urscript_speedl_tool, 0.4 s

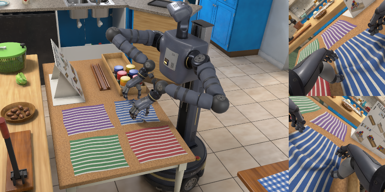R -19 993 1604, 2 99 -11, -96 -1 -29, 60, tips 15 9 125, 21 84 125, 4 84 125, -12 84 122, -28 87 109. L 27 994 1424, -2 99 10, 98 0 21, 60, tips 15 -9 125, 21 -84 125, 4 -85 125, -13 -85 122, -27 -86 109. Base. Camera 1035, 3 52 85, 100 -5 0

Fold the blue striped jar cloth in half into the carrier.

speedl(in_tool([-0.004, 0.002, 0.022, -0.01, 0.04, 0.11]), a=5) # right
rq_move(96) # right
set_thumb([0.000, 0.000, 0.000]) # right
set_index([0.000, 0.000, 0.000]) # right
set_middle([0.000, 0.000, 0.000]) # right
set_ring([0.000, 0.000, 0.000]) # right
set_little([0.000, 0.000, 0.000]) # right
speedl(in_tool([-0.004, -0.003, 0.026, -0.01, 0.05, -0.06]), a=5) # left
rq_move(95) # left
set_thumb([0.000, 0.000, 0.000]) # left
set_index([0.000, 0.000, 0.000]) # left
set_middle([0.000, 0.000, 0.000]) # left
set_ring([0.000, 0.000, 0.000]) # left
set_little([0.000, 0.000, 0.000]) # left
set_base([0.000, 0.000, 0.000])
